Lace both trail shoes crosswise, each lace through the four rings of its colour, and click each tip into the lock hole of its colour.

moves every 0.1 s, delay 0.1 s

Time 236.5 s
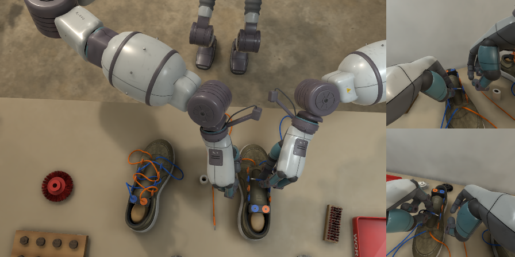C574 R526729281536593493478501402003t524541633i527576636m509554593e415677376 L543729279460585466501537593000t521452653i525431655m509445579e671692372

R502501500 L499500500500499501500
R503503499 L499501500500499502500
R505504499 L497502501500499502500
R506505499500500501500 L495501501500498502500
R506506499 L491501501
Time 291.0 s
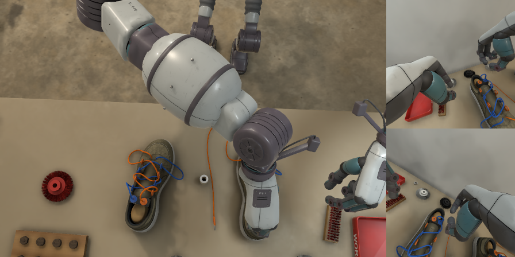C574 R537704260502600503496504400003t524541633i527575636m509555592e452655365 L578703268463592488505515599003t522459653i524425655m509446592e679681382

R500508500
R501504501
hold
hold
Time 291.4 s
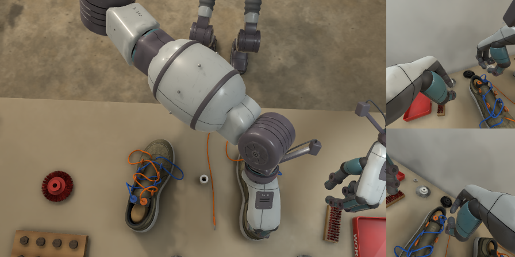C574 R537708260500600503495503400003t524541633i527575636m509555592e453656364 L577703268462592488505515599003t522459653i524425655m509446592e679682383

hold
R499503500
R500506500
R500508500
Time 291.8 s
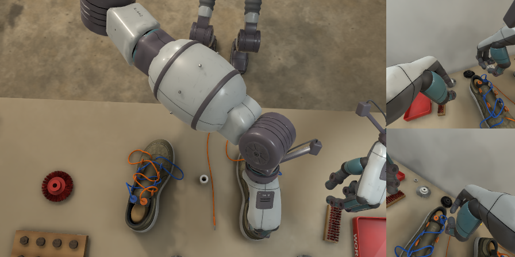C574 R537709260500600503495503400003t524541633i527575636m509555592e453656364 L578703268462592488505515599003t522459653i524425655m509446592e679682383

R500509500
R500509500
R500509500
R500507500
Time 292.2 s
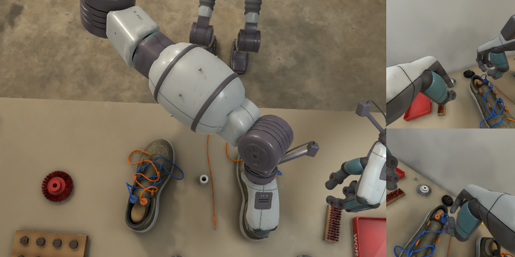C574 R537712260500600504495504400003t524541633i527575636m509555592e453658364 L578703268462592488505515599003t522459653i524425655m509446592e679682383

R500504500
R500502500
hold
hold
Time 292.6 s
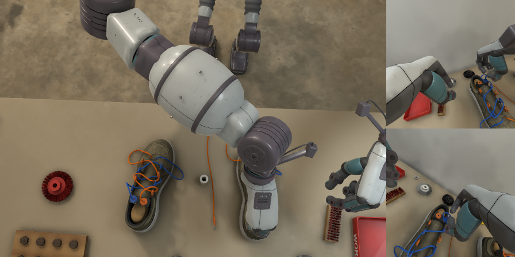C574 R537714260500600503496503400003t524541633i527575636m509555592e453659364 L578703268462592488505515599003t522459653i524425655m509446592e679682383

hold
Rt500503500i500496500
Rt500505500i501494500
hold
Rt500504500i501494500
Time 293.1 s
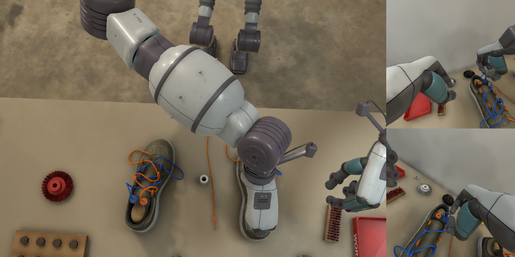C574 R537715260500600503496503400000t524544633i527572636m509555592e453659364 L578703268462592488505515599003t522459653i524425655m509446592e679682383

Rt500503500i501495500
Rt500503500i500496500
Rt500504500i501495499
Rt500504500
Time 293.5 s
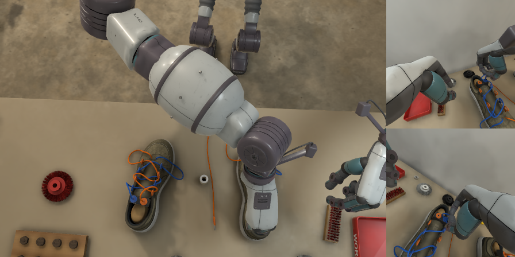C574 R537715260500600503496503400000t524548634i528566636m509555592e453659364 L578703268462592488505515599003t522459653i524425655m509446592e679682383

Rt500505499
Rt500504497i500495496
Rt501511493i502488492m500499497
R500502500t503518489i504482487m500499496
R501504500t503520488i504481486
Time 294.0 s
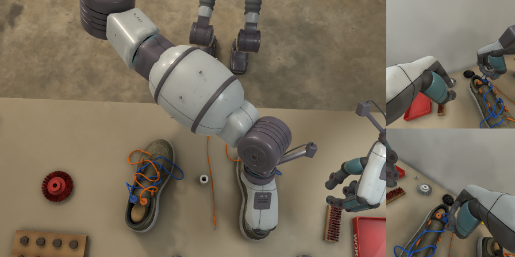C574 R537715260500600503496503400000t524549634i528565636m509555592e453659364 L578703268462592488505515599003t522459653i524425655m509446592e679682383

R501507500i504481487m500500496
R501510500m500500496
R500512500m500500496 L500501499
R500512500m500500496
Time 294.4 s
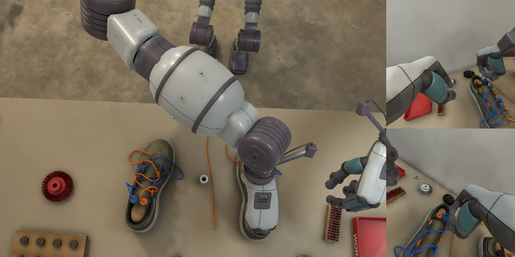C574 R537716260500600503495503400000t525549634i528565636m509554587e453660363 L578703269462592488505515599003t522459653i524425655m509446592e679682383

R500510499m500500496
Rm500500496
R499507500m500500497
R498504499m500501497
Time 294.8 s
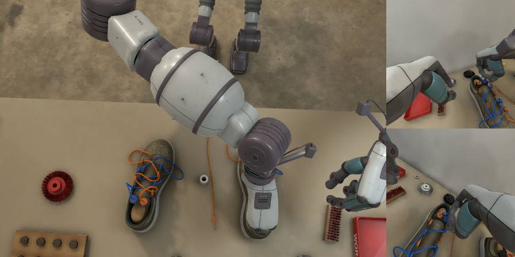C574 R538717260500600503496503400000t525549633i528565636m509554582e453661363 L578703269462592488505515599003t522459653i524425655m509446592e679682383

R497500499
R498496499m500502499
R498496500
R499497500
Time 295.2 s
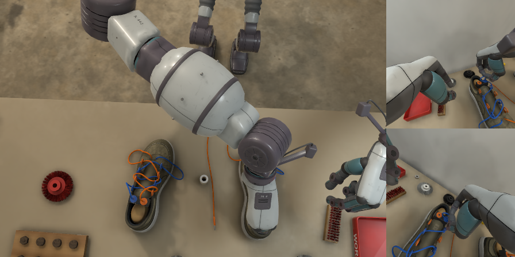C574 R537716260500600503496503400000t525549634i528565636m509555579e453660363 L578703268462592488505515599003t522459653i524425655m509446592e679682383

hold
hold
Ri504481486
hold
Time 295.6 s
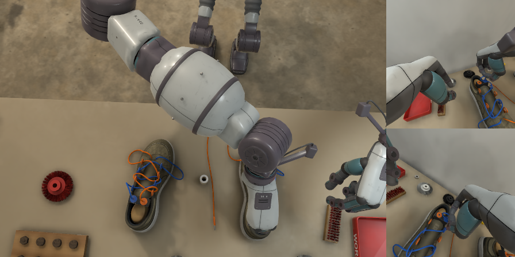C574 R537716260500600504496504400000t524549634i528565636m509556579e453660363 L578703268462592489505515599003t522459653i524425655m509446592e679682383

Rt502514491i503486490m500499502
Rt501502497i501500496m500498508
Rt500491499i499511498m500500509
Rt500488500i498514499m500499512
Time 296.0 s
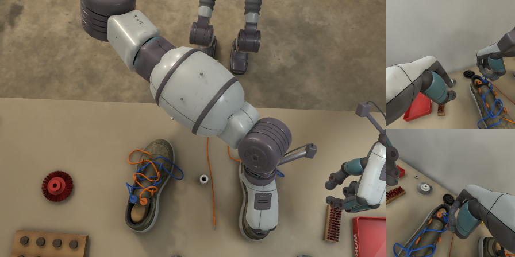C574 R537716260500600504495504400000t524549634i528565636m509555581e453660363 L578703268462592489505515599003t522459653i524425655m509446592e679682383

Rt500488501i498513501m500500507
R500501500t500494501i499506501
hold
hold
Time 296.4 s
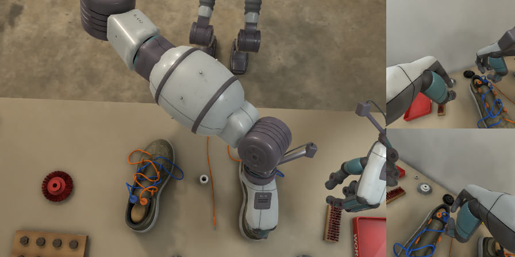C574 R537716260500600503495503400009t524538633i526579635m509554592e453660363 L578703268462592488505515599003t522459653i524425655m509446592e679682383

R500499500i500499500
R500495500
R500488500
R500481500
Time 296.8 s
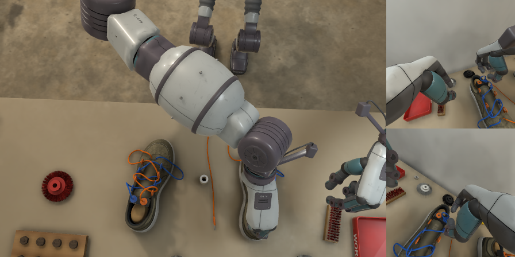C574 R537714260500600504495504400009t524537634i526579635m509554592e453659363 L578703268462592488505515599003t522459653i524425655m509446592e679682383

R500477500
R500476501e504487504
R500480500
R500487500
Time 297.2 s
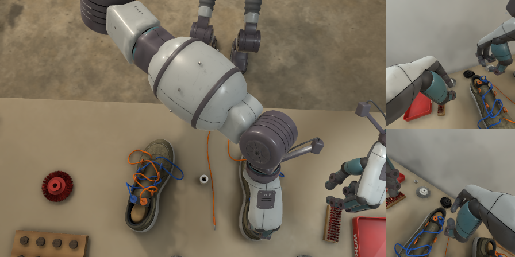C574 R537706260500600503496503400009t524537634i526578635m509554592e454655365 L578703268462592488505515599003t522459653i524425655m509446592e679682383

R501494500
hold
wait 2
Lt500501501i500498501
Lt499510503i498487503
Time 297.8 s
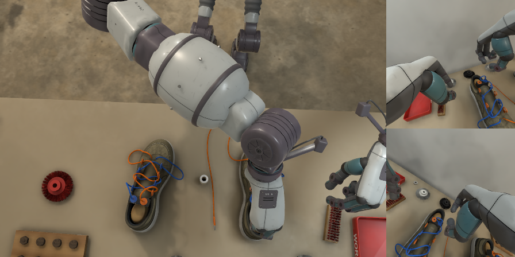C574 R537702260500600503496503400009t524537634i526578635m509554592e455654365 L578703268462592488505515599003t522459653i524425655m509446592e679682383

Lt499528504i497468503
Lt500544500i498456499
Lt501542497i500460495
Lt501530495
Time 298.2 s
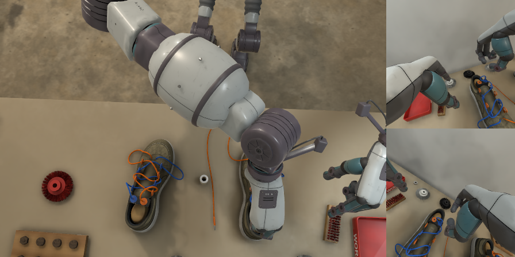C574 R537702260500600503496503400009t524537634i526578635m509554592e455654365 L578703268462592488505515599055t521492656i521387657m509446592e679682383

Li500489497
hold
hold
R496500499499505499500t500503499i500497500 L499500501t500497501i500503501
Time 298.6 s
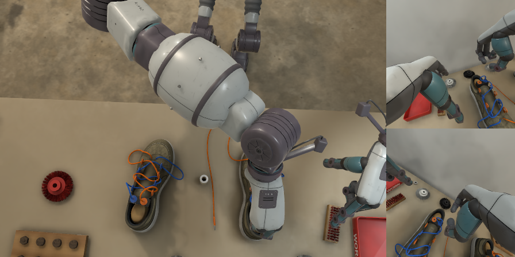C574 R537702260500600503496503400009t524537634i526578635m509554592e455654365 L578703268462592488505515599084t522513652i521372653m509446592e679682383

R493501499499512499500t500502499i500498500 L497501503500501499500t500493501i500506501
R489501499499520499500t500508497i501493497m500500498 L495501505t500490501i500509501
R486502498498526498500t500502500i500499500m500500501 L493500506500501499500t500489500i500510500
R483502497497529498500t500503499i500496499m500500499 L493500506500501499500t500490500i500507499
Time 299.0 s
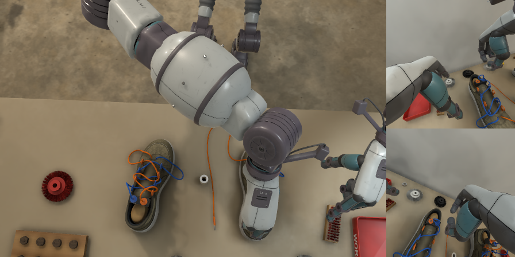C574 R534702259503600501474502404002t524542632i527574634m509555591e456652366 L576704270462592489506515599070t522505653i522383656m509446592e679682383

R482502497497530498500t500497502i500502502m499500502 L492501506500501499500t500489500
R482501498497530498500t500498501i500502501 L492501506500501499500t500489500i500505499
R483502498498530498500m500500501 L492501506500501498500t500490498i500507500
R483502497498531498500e521497498 L493500506t501490492i500510496
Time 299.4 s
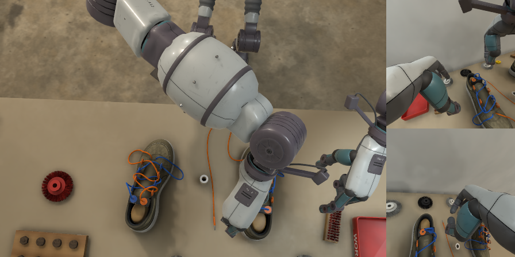C574 R526703258506600495434500425004t524541633i527575635m508554593e459650366 L573704273464593489508515599053t522492653i522390655m509446592e679681382

R483502497498531499500e522499498 L493501506500501499500t502489485i501510491
R484501498498530499500 L493501506500501499500t502490482i502510485
R484502498498530499500 L492501506501501498500t501493487i502509484
R483505497498529499500 L492501506t500493494i502509490
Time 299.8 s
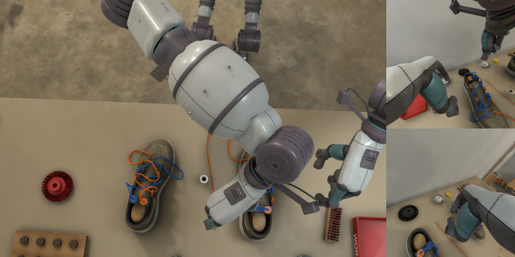C574 R519703256506599488408501461004t524540633i527576635m509554593e467650364 L570704275466593490509514599032t524478637i523404643m509446592e678681382

R485510497498527498500 L492501506500501499500t500492498i502509495
R489524498498520499500 L493502506500501499500t500490500i501510499
R494539499499512500500 L494503505500501499500t500493500i501510500e498496499
R497551500 L496505503500501499500i501510500
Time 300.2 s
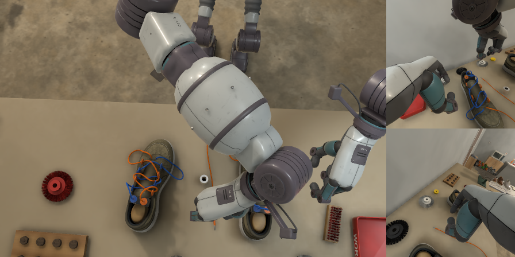C574 R513711255504598483400503495004t524540633i527576635m509554593e474656361 L567705278467594490511514598017t524468634i525416635m509446592e677680381

R499558500 L498507501t500496500i500505500
R500558500500500500500 L499508500t500494500i500504500
R500556500 L500509500t500503499i500502499
R500546500 L501506500t501502499i501505499m500500499
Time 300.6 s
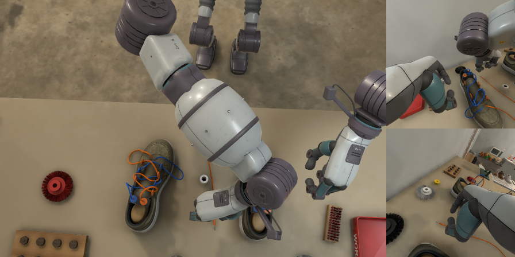C574 R512735255503598483400503497004t524540633i527576635m509554593e472667358 L566708279468594491512514598007t524462634i526423636m509446592e677680381

R500535501e502515497 L500503500t500501500i500501500m500500501
R500522501 L500501501t500497500e500500500
R500512501 Lt500496500e499502499
R500510501e501504498 Lt500498500
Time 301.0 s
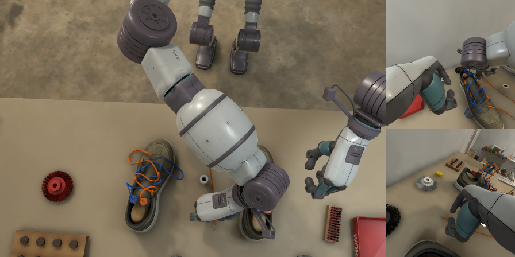C574 R512749255504598483400503497004t524540633i527576635m509554593e472674356 L566709279468594491512514598007t524463633i527425635m509446593e677680381

Lt500498499i500502499m500500499
Lt500499500i500499500
Li500501500
Lt500497499i500502499m500500498
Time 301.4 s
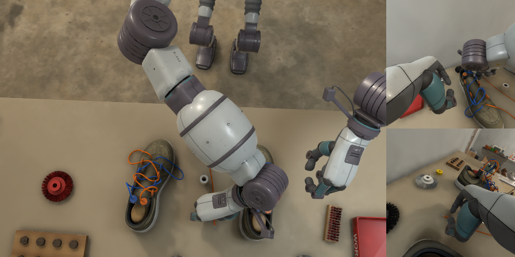C574 R512750255503598483400503497004t524540633i527576635m509554593e472675356 L566709279468594491512514598005t524461633i527425635m509446592e677680381

Lt500494498i501505498m500501496
L500501499t500498500i500499500m500500501
R500500500
hold
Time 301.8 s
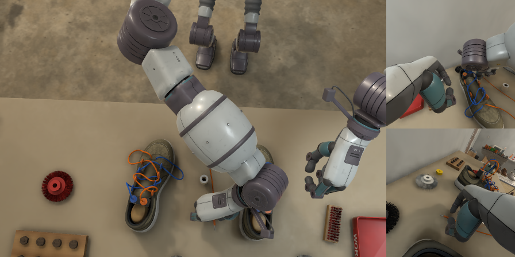C574 R512750255504598483400503497004t524540633i527576635m509554593e471675356 L566710278468594491512514598000t524457632i527427634m509447591e677680381

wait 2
R500501499
R500502500500499500500
R500504500500498500500
R499505500500498500500
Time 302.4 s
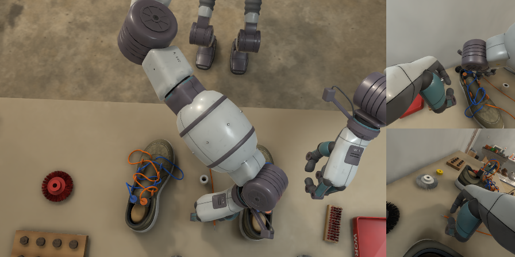C574 R512750255504598483400503497004t524540633i527576635m509554593e471675356 L566710279468594491512514598002t524458633i527425635m509446593e677680381

R500506500500498500500
R500506500
R500506500
R500505500
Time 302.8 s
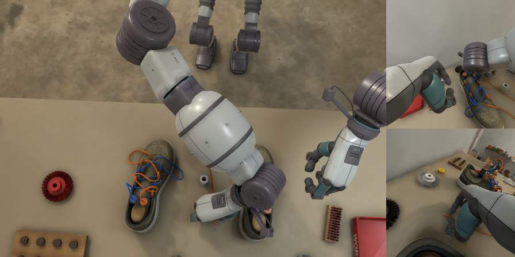C574 R512752255504598483400503494004t524540633i527576635m509554593e470676356 L566710279468594491512514598002t524458633i527425635m509446593e677680381

R500505500
R500505500
R500504500
R500500500
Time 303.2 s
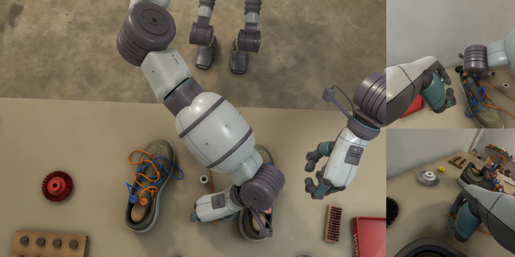C574 R512755255504598483400503494004t524540633i527576635m509554593e471677356 L566709279468594491512514598002t524458633i527425635m509446593e677680381

hold
Ri499500500
hold
hold
hold
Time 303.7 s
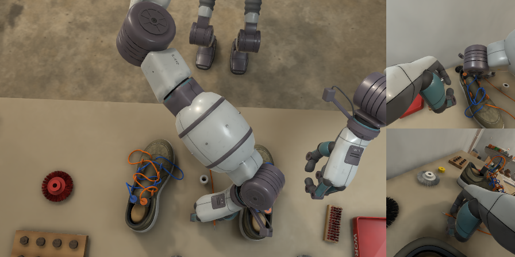C574 R512755255504598483400503494004t524540633i526576635m509554593e470677356 L566710279468594491512514598002t524458633i527425635m509446593e677680381

Rt500504500i500497500
Rt500505500i501495500
R500501499
Rt500504500i501495500
Ri500496500
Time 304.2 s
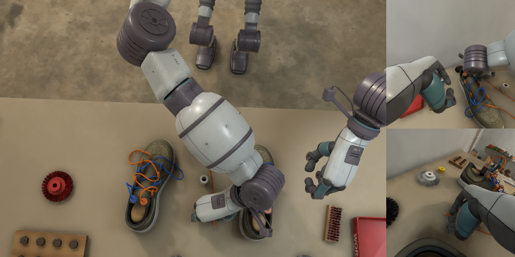C574 R512755255504598483400503494000t524545633i527571635m509554593e471677356 L566709279468594491512514598002t524458633i527425635m509446593e677680381

Rt500503500i500496500
R500501500t500503500i500496500
Rt500504500
Rt500500499i500499500
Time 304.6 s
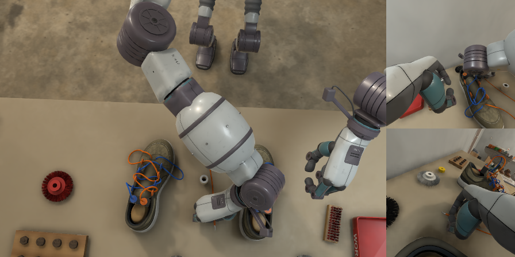C574 R512755255504598483400503494000t524548633i527567636m509554593e471677356 L566709279468594491512514598002t524458633i527425635m509446593e677680381

Rt500502498i500498498m500500498
Rt500504497i501496497m500499496
hold
Ri501495498m500500496
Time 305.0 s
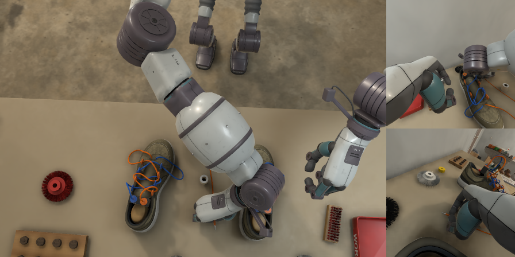C574 R512755255504598483400503494000t524548633i528567635m509554590e471677356 L566710279468594491512514598002t524458633i527425635m509446593e677680381

Rm500500496
Rt501503499i501497499m500500496
Rm500500496
Ri501496498m500500496
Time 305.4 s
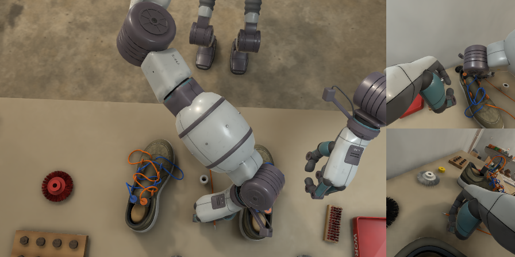C574 R512755255504598483400503494000t524548633i528567635m509554586e471677356 L566709279468594491512514598002t524458633i527425635m509446593e677680381

Rt500504498m500500496
Ri500495497m500500496
R500499500t501507497i501493496m500501497
R500496500t501509496i501492495
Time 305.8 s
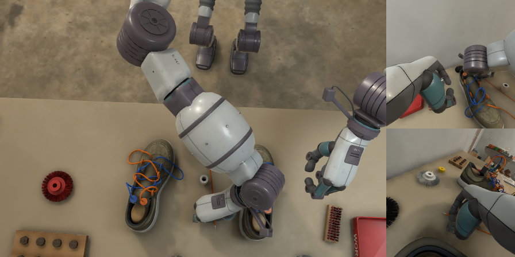C574 R512755255504598483400503494000t524548633i528567635m509554581e471677356 L566710279468594491512514598002t524458633i527425635m509446593e677680381

R500489500t501506498i501494497m500502499
R500480502t501503499i501496498m500501499
R500472504
R501465507i501496498
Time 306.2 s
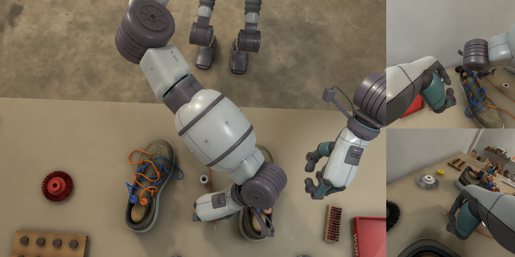C574 R512750255504598483400503494000t524548633i528567635m509556579e470675356 L566710278468594491512514598002t524458633i527425635m509446593e677680381

R501460513500499500500
R500457519499497501500
R500455525499496501500
R500454531499495501500t501505498i501495497
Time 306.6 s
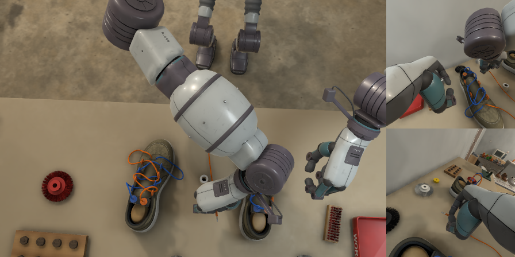C574 R513731262503598481400502491000t524548633i528567635m509556579e465664360 L566710278468594491512514598002t524458633i527425635m509446593e677681381

R500457534498493501500t501506497i501494496
R500463534497489500500t501507497i501493496
R499473533496483498500t501508496i501492495e459473524
R498485532495477495500i501491495e446485526
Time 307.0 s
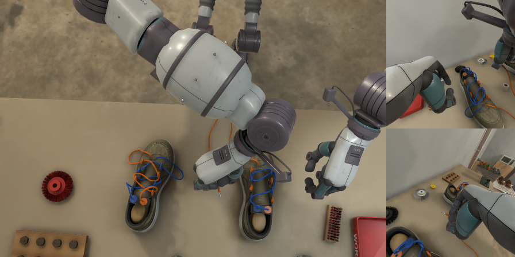C574 R513715274505597478402500480000t524548633i528567635m509556579e453649368 L566710279468594491512514598002t524458633i527425635m509446593e677680381

R498493531495473493500e435508523 L498500500
R498497528495471493500e433519523 L497501501499499499500
R499504522496470493500 L491505504498498495500
R503513514498469494500 L482510510496496490500
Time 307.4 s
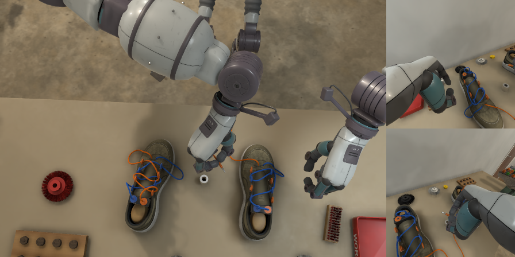C574 R513710289523594475420504441000t524548633i528567635m509556579e428649378 L565710279469595489511515598002t524458633i527425635m509446593e677681381

R505521506501469495500 L473514515494494486500
R505527499504469495500 L466517517492493484500e472486474
R507530495504471496500 L466518515493493485500e468484472
R509532492503474496500 L470517513494495488500
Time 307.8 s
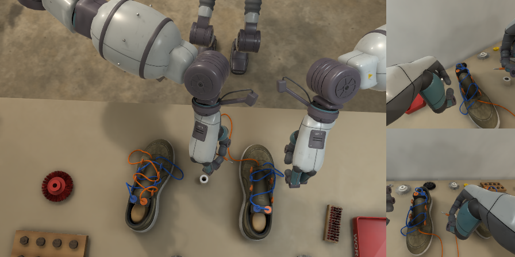C574 R516719292537593492455510411000t524548633i528567636m509556579e412660384 L554716285490597478506523597002t524458633i527425635m509446593e670677373

R513532490503478496500 L478517509497497492500
R515532488502482497500 L485518504
R517528489501486498500 L488517500500500499500
R517522492501491499500e510514489 L491515499
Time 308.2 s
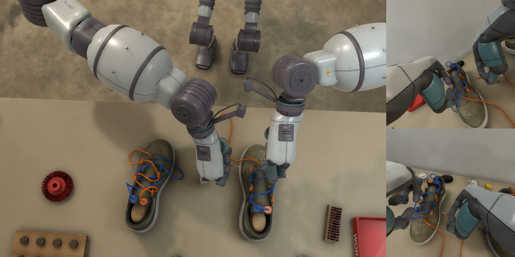C574 R522732289540591508484515402000t524548633i528567636m509556579e410672381 L546724288500597474504526596002t524458633i527425635m509446593e659675365

R515514496501496499500t502507496i502493495e510506491 L493512499e495502495
R511507498t501506497i501494496 L496509499
R507502499t501503499i501496498 L497504500
R503501500
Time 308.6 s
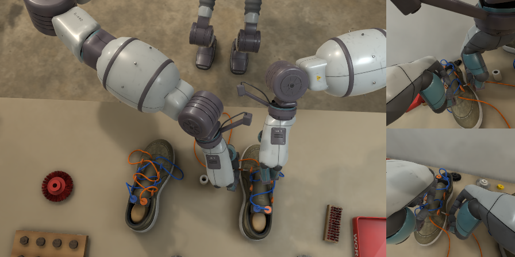C574 R528737287540591511490516402000t524548633i528567635m509556579e414676376 L543728287500597474504526596002t524458633i527425635m509446593e656676362

hold
hold
hold
hold
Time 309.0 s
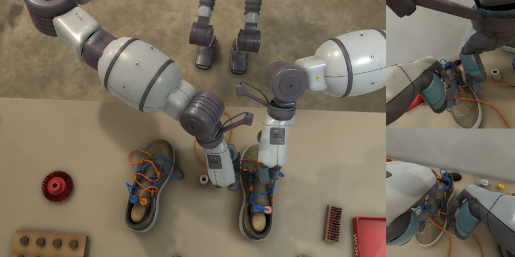C574 R528737287540591511490516402000t525548633i528567636m509556579e415676376 L543729287500596474505526596002t524458633i527425635m509446593e656677362

hold
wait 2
R500500500498499498500 L500500500497501499500
R500500500495499497500 L500501500495502498500
R501500501494500496500 L498504501493503498500
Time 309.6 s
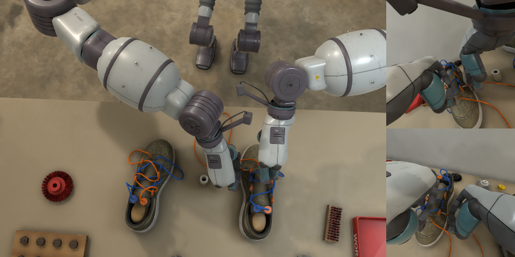C574 R528738287542590509491514401000t525548633i528567636m509556579e414677376 L543729287501596471506529596002t524458633i527425635m509446593e656677362

R503500502493500495500 L498504501492503498500
R506500501495500496500 L498505500494502498500
R507498499497500498500 L498506499497501499500
R509498499 L498507498
